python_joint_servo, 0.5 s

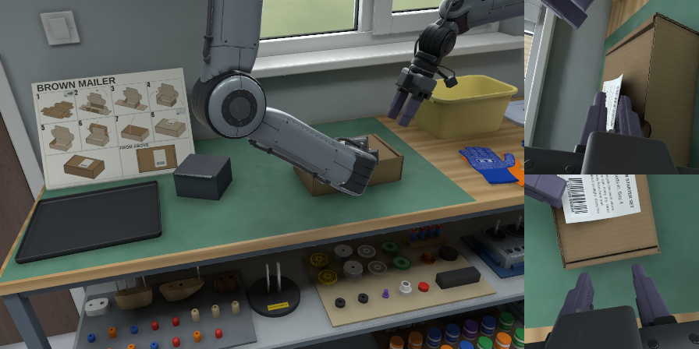R joints 26 46 -60 103 -61 -23 26, 335 -143 946, -3 40 -92, 100 9 0, 46. L joints -13 18 -72 79 48 12 -63, 263 -18 899, 86 -43 -27, -30 -2 -95, 15. Torso joints 646. Base. Camera -637 348 1376, 87 -10 -49, -15 -99 -6
right.servo_j([0.448, 0.805, -1.039, 1.803, -1.062, -0.396, 0.452])
right.gripper.move(0.046)
left.servo_j([-0.232, 0.308, -1.258, 1.382, 0.834, 0.202, -1.104])
left.gripper.move(0.015)
torso.move(0.646)
base.move(0.000, 0.000, 0.000)

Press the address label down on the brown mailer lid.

right.servo_j([0.579, 0.459, -1.181, 1.678, -1.281, -0.758, 0.751])
left.servo_j([-0.381, 0.565, -1.321, 1.662, 0.955, 0.240, -1.133])
left.gripper.move(0.055)
torso.move(0.647)
